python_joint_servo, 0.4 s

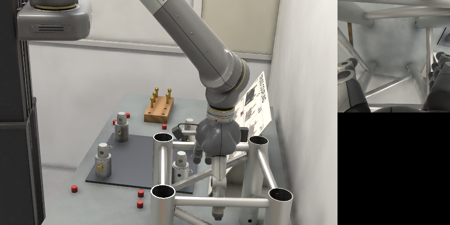R joints 67 70 23 65 -45 60 -139, 464 -560 189, -1 1 -100, 10 99 1, 152, tips 0 -106 166, 30 112 165, 0 111 165, -30 111 165. Torso joints 983. Base. Camera 237 -1446 775, 12 91 -41, 99 -11 4
arm.servo_j([1.164, 1.220, 0.409, 1.126, -0.784, 1.049, -2.432])
arm.gripper.move(0.152)
arm.move_thumb(0.000, -0.106, 0.166)
arm.move_index(0.030, 0.112, 0.165)
arm.move_middle(0.000, 0.111, 0.165)
arm.move_ring(-0.030, 0.111, 0.165)
torso.move(0.983)
base.move(0.000, 0.000, 0.000)

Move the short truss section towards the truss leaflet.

arm.servo_j([1.171, 1.227, 0.421, 1.098, -0.776, 1.093, -2.473])
arm.move_thumb(0.000, -0.131, 0.144)
arm.move_index(0.030, 0.125, 0.155)
arm.move_middle(0.000, 0.125, 0.155)
arm.move_ring(-0.030, 0.125, 0.154)
